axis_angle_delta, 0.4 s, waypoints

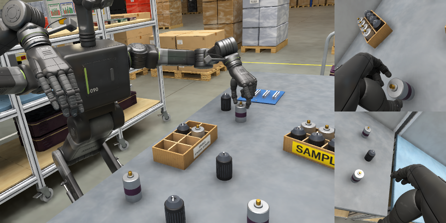R 498 -304 252, 0 1 -100, 100 0 0, 96, tips 15 -12 123, 21 106 124, 4 106 125, -13 107 122, -28 104 102. L 546 324 73, 0 0 -100, -97 23 0, 32, tips 14 -14 124, 14 -79 125, 7 -43 74, -10 -40 66, -22 -39 60. Base. Camera 1139 -531 456, -72 59 -36, 66 75 -9

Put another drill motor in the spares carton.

right position: 0.0 0.0 0.0; thumb: 0.0 0.0 0.0
left position: 0.0 0.0 -1.0; rotation: -0.14 -0.99 -0.08 0.1; gripper: 3.2; thumb: 0.0 0.0 0.0; index: 0.0 0.0 0.0; middle: 0.0 0.0 0.0; ring: 0.0 0.0 -0.1; little: 0.0 0.0 0.0
base: 0.0 0.0 0.0
